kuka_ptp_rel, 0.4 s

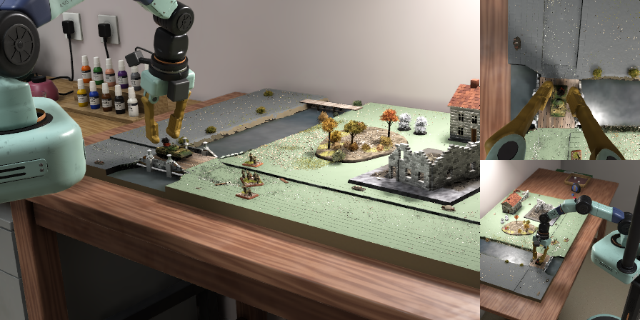R joints -36 62 64 23 49 -83, 357 295 51, -7 30 -95, 97 24 0, 26. Torso joints 749. Camera -41 -1058 433, 36 88 -30, 92 -39 -6

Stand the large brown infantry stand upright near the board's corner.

PTP_REL {A1 4.81, A2 -5.25, A3 5.12, A4 0.03, A5 1.32, A6 -6.43}
GRIP(29.0)
